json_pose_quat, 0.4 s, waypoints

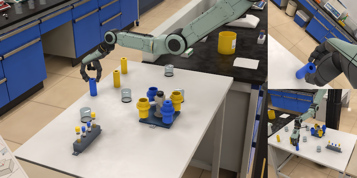R 785 292 927, 0 0 -100, 87 50 0, 35, tips 19 29 149, 31 83 150, 8 83 150, -13 48 80. Base. Camera -667 1249 1755, 68 -58 -46, -66 -75 -3
{"arm": {"position": [0.785, 0.292, 0.927], "rotation": [0.002, -0.500, -0.866, 0.000], "gripper": 0.035, "thumb": [0.019, 0.029, 0.149], "index": [0.031, 0.083, 0.150], "middle": [0.008, 0.083, 0.150], "ring": [-0.013, 0.048, 0.080]}, "base": [0.000, 0.000, 0.000]}

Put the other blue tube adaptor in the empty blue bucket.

{"arm": {"position": [0.785, 0.292, 0.925], "rotation": [0.001, -0.501, -0.866, -0.001], "gripper": 0.015, "thumb": [0.021, 0.048, 0.143], "index": [0.029, 0.073, 0.148], "middle": [0.008, 0.074, 0.146], "ring": [-0.013, 0.048, 0.077]}}
